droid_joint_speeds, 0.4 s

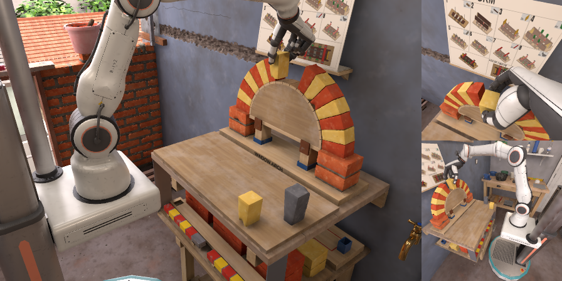R joints 13 18 79 18 62 -36, 740 2 416, 1 40 -92, 100 1 2, 50, tips 21 31 177, 34 102 178, 9 102 178, -15 60 80, -31 59 73. Torso joints 538. Base. Camera -155 -823 709, 52 72 -46, 81 -58 -1

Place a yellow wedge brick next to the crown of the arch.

[-0.13, 0.29, -0.41, -0.32, 0.04, 0.26, 0.75, 0.000, 0.000, 0.000, 0.000, 0.000, 0.000, 0.000, 0.000, 0.000, 0.000, 0.000, 0.000, 0.000, 0.000, 0.000, 0.000, 0.000, 0.000, 0.000]
